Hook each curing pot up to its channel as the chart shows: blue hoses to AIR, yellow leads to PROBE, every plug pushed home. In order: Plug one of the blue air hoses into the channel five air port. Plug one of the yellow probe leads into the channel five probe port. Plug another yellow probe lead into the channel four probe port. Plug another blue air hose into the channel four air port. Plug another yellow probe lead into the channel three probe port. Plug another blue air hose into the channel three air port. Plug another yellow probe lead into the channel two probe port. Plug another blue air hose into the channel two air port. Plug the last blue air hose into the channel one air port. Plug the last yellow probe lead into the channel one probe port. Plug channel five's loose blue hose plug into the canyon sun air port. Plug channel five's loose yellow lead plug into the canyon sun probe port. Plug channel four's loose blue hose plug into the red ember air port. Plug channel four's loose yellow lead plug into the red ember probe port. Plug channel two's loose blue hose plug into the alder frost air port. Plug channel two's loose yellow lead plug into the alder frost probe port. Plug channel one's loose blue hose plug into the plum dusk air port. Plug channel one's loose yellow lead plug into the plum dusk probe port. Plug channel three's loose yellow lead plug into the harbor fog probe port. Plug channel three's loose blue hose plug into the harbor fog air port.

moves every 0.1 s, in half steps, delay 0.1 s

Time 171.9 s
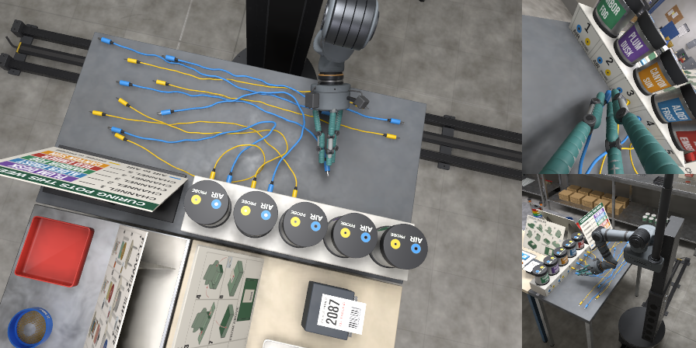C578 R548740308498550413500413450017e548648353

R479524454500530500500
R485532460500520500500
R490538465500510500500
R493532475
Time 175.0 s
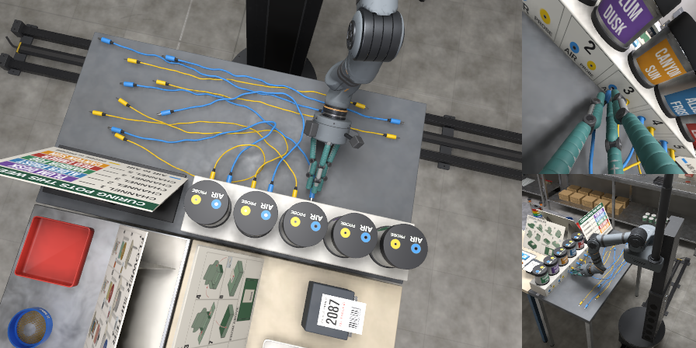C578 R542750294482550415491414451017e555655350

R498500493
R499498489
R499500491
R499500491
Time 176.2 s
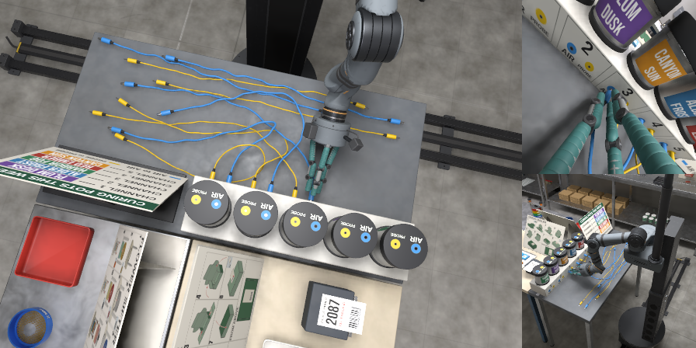C578 R542750292482551416490414450017e555654349

R495496475
R496496474
R496494474
R496494474
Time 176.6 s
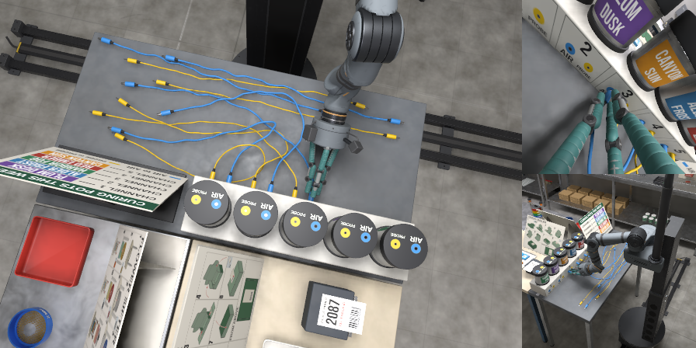C578 R541750291482552417490415449017e554653348

hold
R495496475
R496496480
R494496477
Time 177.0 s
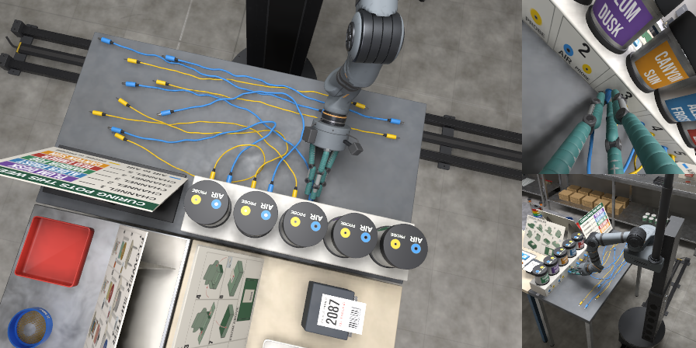C578 R541750290482552417490415449017e554653348

R495496475
R494494473
hold
hold
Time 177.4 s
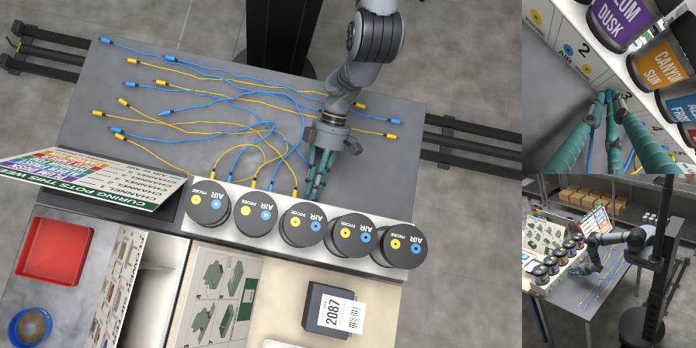C578 R541750290482553417490415448017e554653347

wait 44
R495498484
R498500493493500502510
R497500495
R499500498498500501513
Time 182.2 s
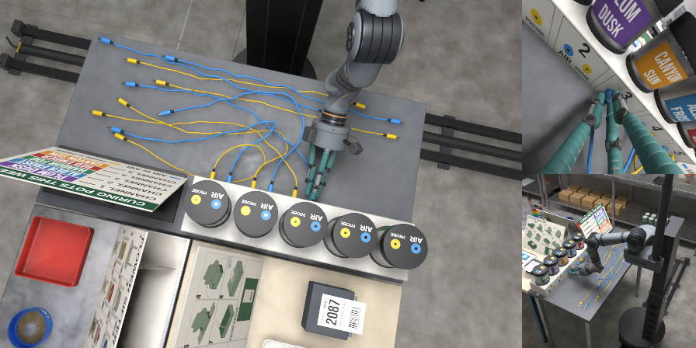C578 R541750289482551416491414450021e554654348

R500498506
R504488516
R506474527
R510464536
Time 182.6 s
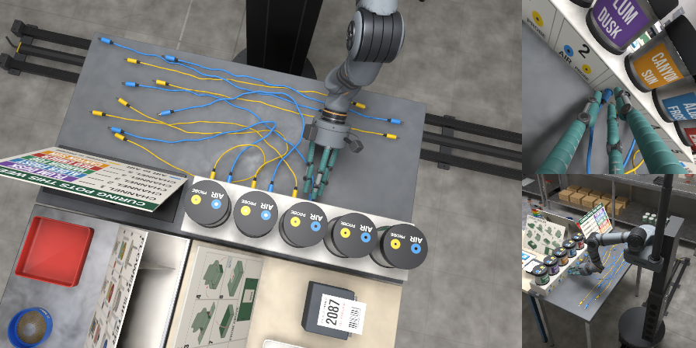C578 R542747293482551416491414450030e555651349

R514458542498496499500
R519458546498490499494
R527468542500482500500
R533480535500474500500
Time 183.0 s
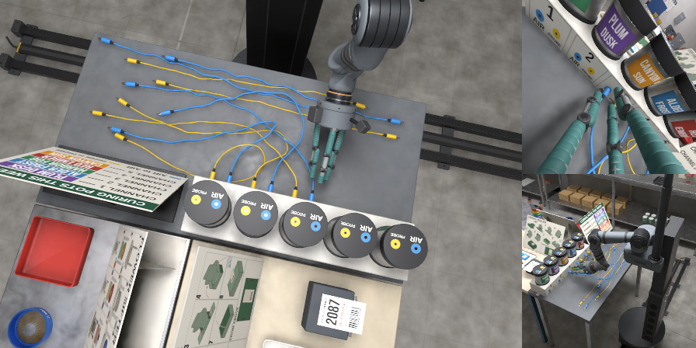C578 R546739302489551415494414450025e554644352

R537492528500466500500
R540498525498462499500
R540502525499462498500
R540502527501462498500
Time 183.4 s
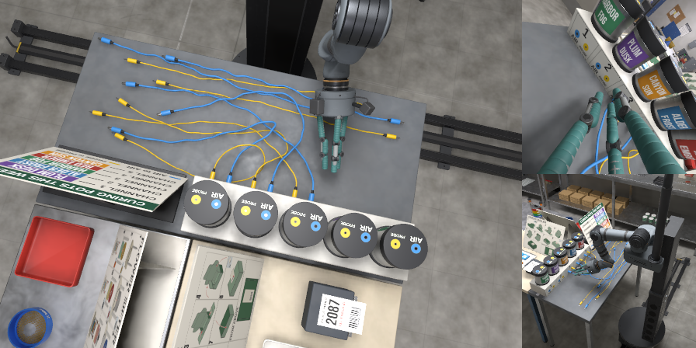C578 R554738308510550414507414450024e543645352

R540500527501462498500
R542500526501460498500
R542500527501460498500
R541500529499460498500
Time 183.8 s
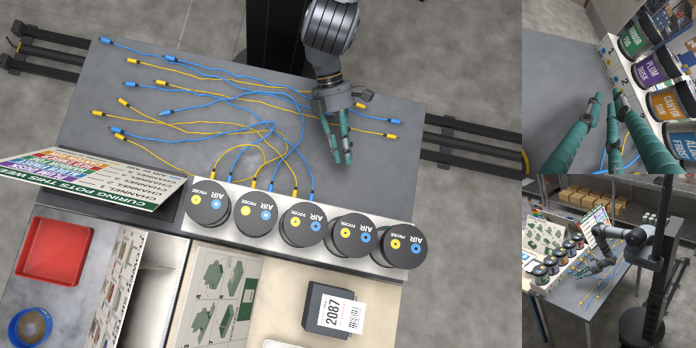C578 R563738314533551421520414453024e529647349

R543502530499460498500
R543504530501460498500
R542506534500460500500
R541506536500460500500
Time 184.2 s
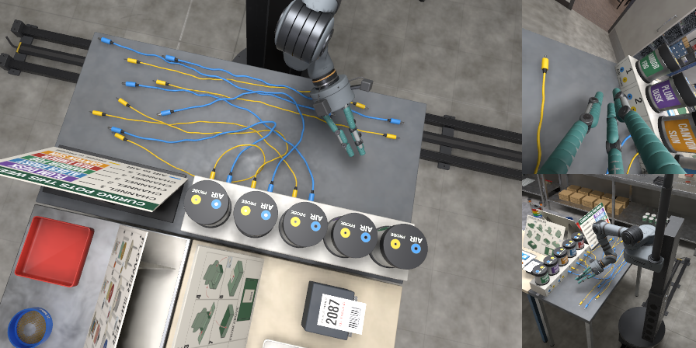C578 R572739320554550432532413461024e519649347

R541506538501462498500
R541508538502462499500
R541508538502460501500
R541508536500460500500
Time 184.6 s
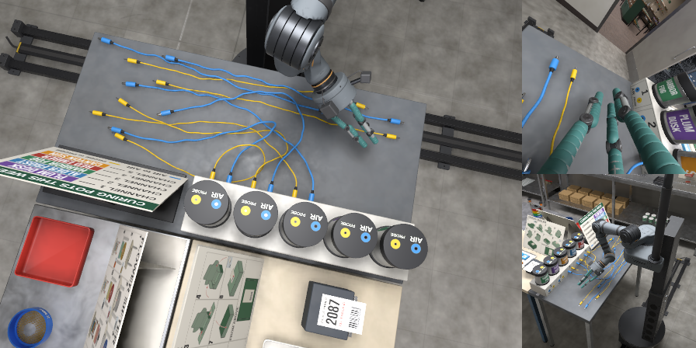C578 R581741328571550450541413471024e517650344

R539510535500462500500
R538514535500464500500
R533522529500470500500
R530532520502478501500
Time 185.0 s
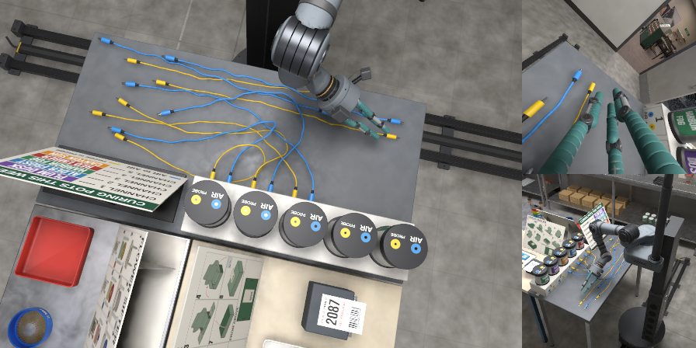C578 R589744335581550470547413483024e521652340

R524540511502488501500
R518540503500494500500
R511532499
R505522497
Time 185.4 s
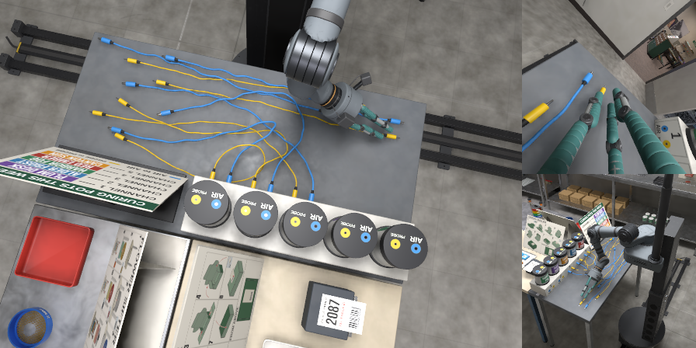C578 R593752336583550475547413486024e526659339

hold
R500502500
hold
hold
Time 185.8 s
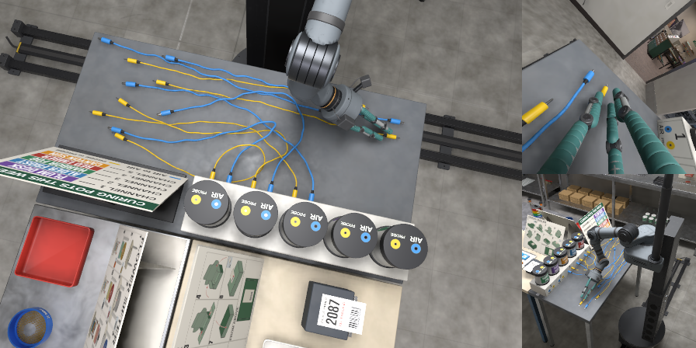C578 R593753336583550475548413486024e527660340

R502500501
R504502499500498500500
R508504500500496500500
R511504499500494500500
R513504500500494500500
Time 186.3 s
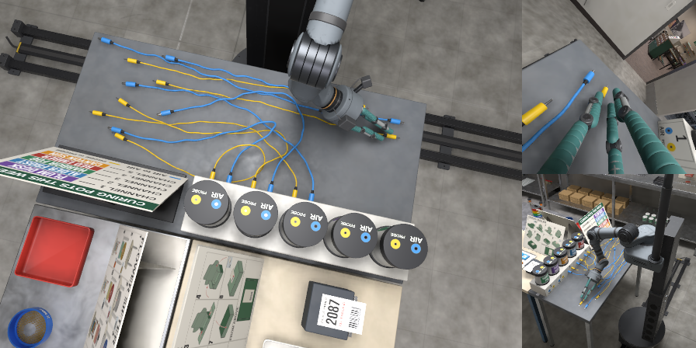C578 R594754336583550477548413486024e529660339

R511502499500494500500
R511502499500494500500e515496505
R509504497500496500500e515496507
R510506501500496500500e513502500
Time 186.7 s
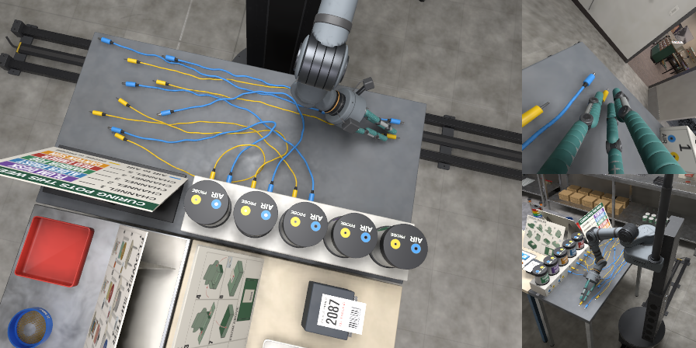C578 R597754336585550481548413489024e532660339

R508508500
R503508497
R502508499
R502508501
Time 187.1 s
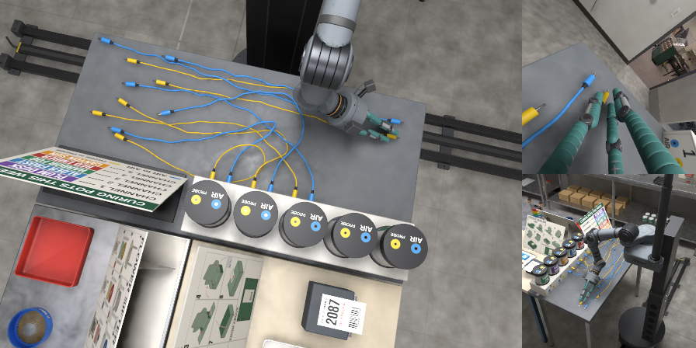C578 R598756335585550482549413489024e533661339

R502510501
R502510499
R502508499
R502508501
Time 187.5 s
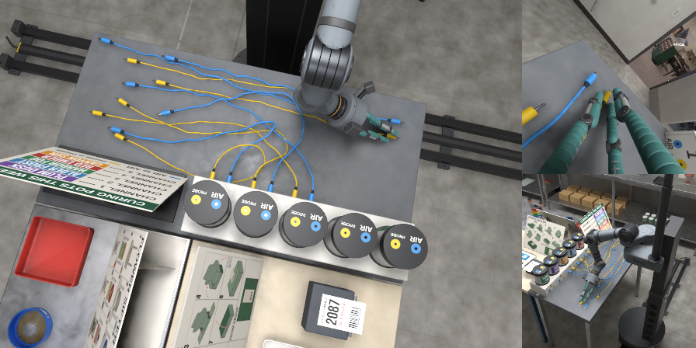C578 R599758335585550482549413489024e534663340

R504510501
R500500500
hold
hold
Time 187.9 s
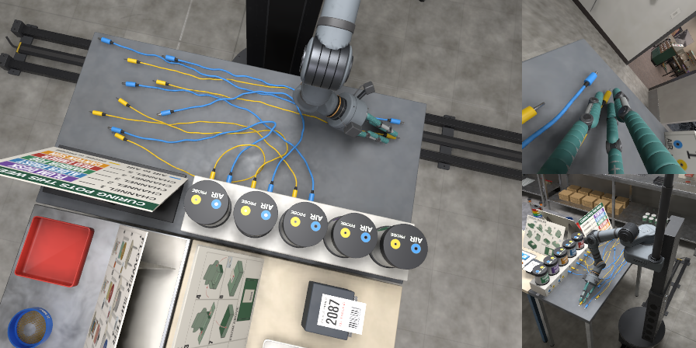C578 R599758335585550481548413489024e534663340

hold
hold
hold
R501504502
R501506502502500501476
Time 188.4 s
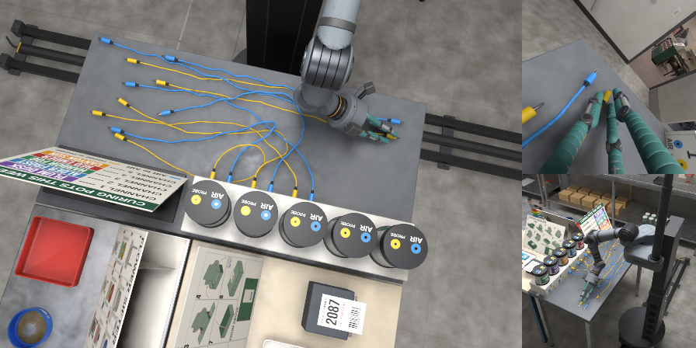C578 R599758335585550481549413490024e534663340

R501508502
R501510502
R501512502501500502500
hold
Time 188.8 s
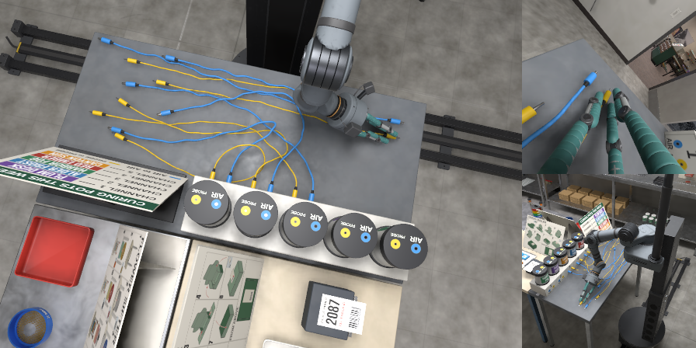C578 R599758335585549481548413490024e534664340

hold
hold
R501508498
hold
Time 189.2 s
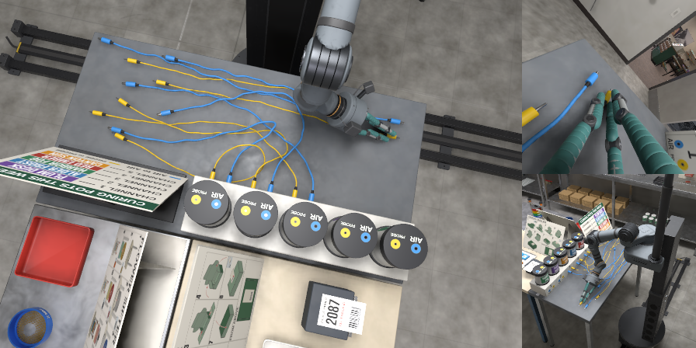C578 R599758336585549481548413490016e534664340

hold
hold
hold
hold
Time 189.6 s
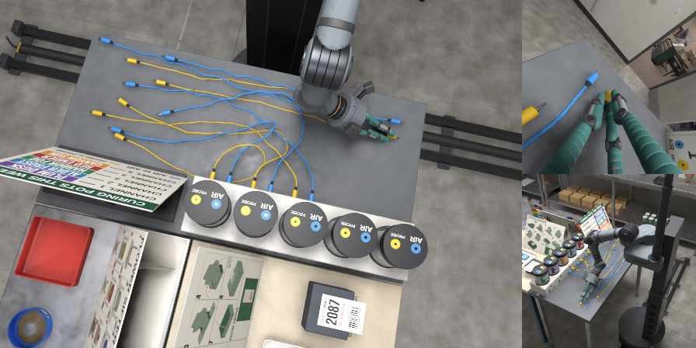C578 R599758336585549481548413490015e534664340

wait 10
R501494498
R501480498
R499460496502504501500
R494450492500508500500
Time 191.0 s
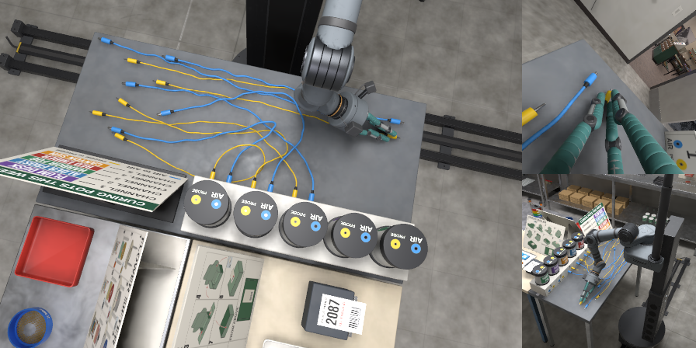C578 R599756335584551481550414489016e534659338

R489452488500516500500
R484460485500526500500
R479472481499532498500
R475482478499536498500
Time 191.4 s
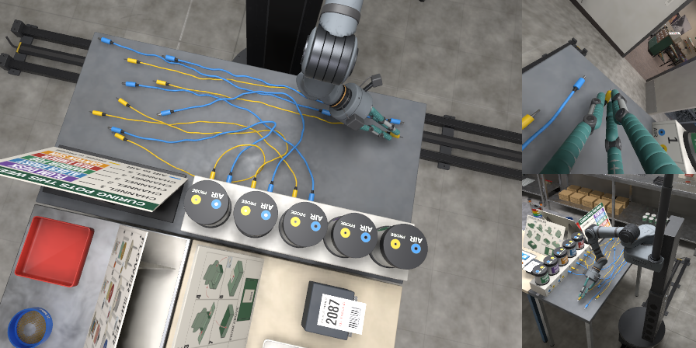C578 R596746333580552469548414481016e532652339

R474486475498538499500
R474486475499540502500
R475486478500540500500e522494530
R474486477498538499500
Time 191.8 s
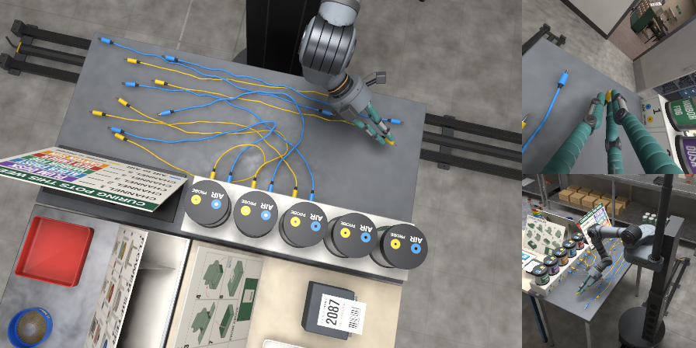C578 R590743328568552448541414468016e534650344

R474484477498538499500
R474486477500540500500
R474488477499540502500
R472488475498540501500
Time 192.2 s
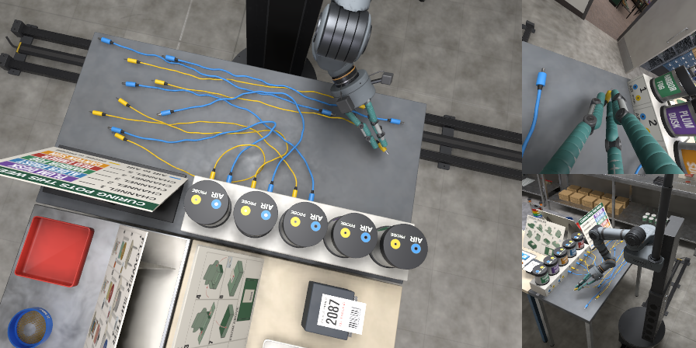C578 R584739323551552431530414458016e543648349

R469492472498540501500
R465498464498540501500
R464504460498540501500
R464506455500540500500e569498513
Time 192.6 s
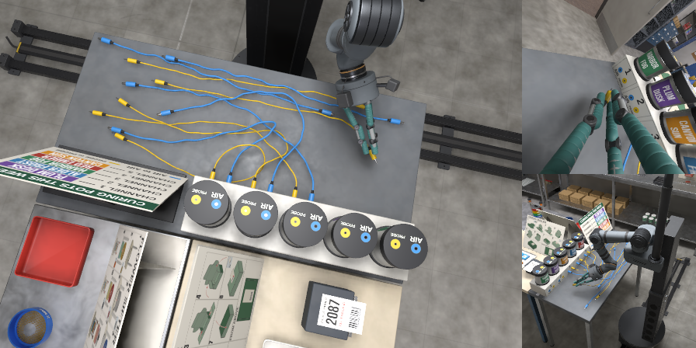C578 R577738316529551419518414452015e557646355

R462508453500542500500
R461512450499540502500
R462512453499540502500
R462512455500538500500
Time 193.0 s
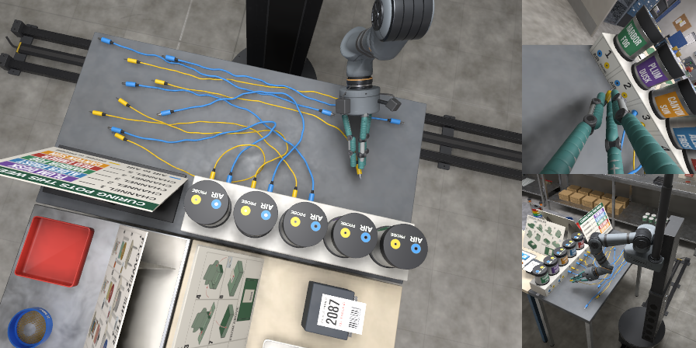C578 R569740306505551414504414449015e569645357

R467518456500534500500
R472526456500528500500
R481534461500518500500
R487536469500510500500
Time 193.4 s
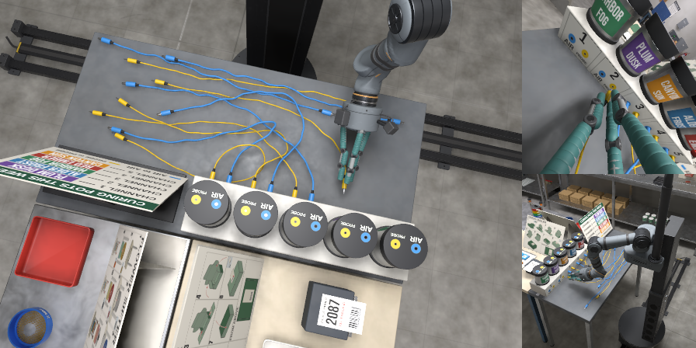C578 R561744297484550415492414450015e574650356

R494530479
R498522487
R500512494501500498500
R501504498
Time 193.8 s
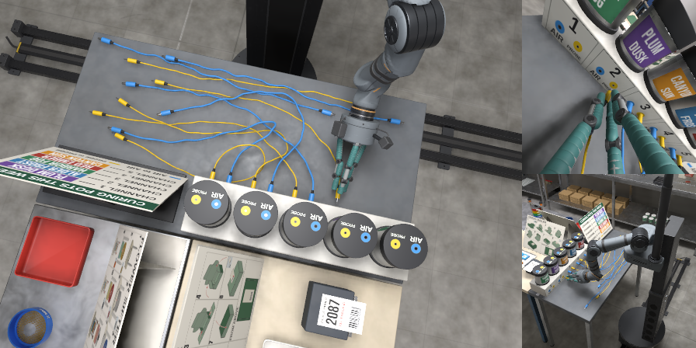C578 R560750293482550415491414451015e573655355

hold
hold
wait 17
R499500491499506502500
R498502485499510502500
